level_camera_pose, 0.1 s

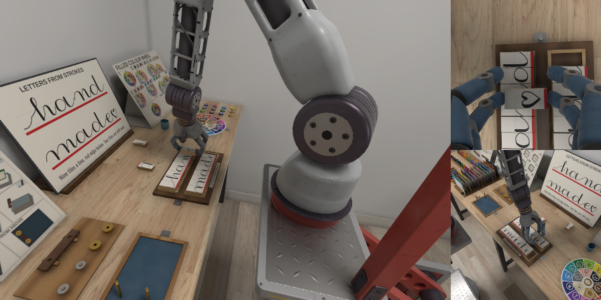R -86 449 714, 3 90 43, 99 5 -16, 52, tips 18 -34 147, 18 34 146, -18 35 146, -18 -35 147. Base. Camera 521, 5 54 84, 100 -9 0
R478612429503590543599505484052t500500500i500500500m500500500r500500500 B500500500

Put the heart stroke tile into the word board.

R490613435502590543599505484053i500501500m500497500r500503500
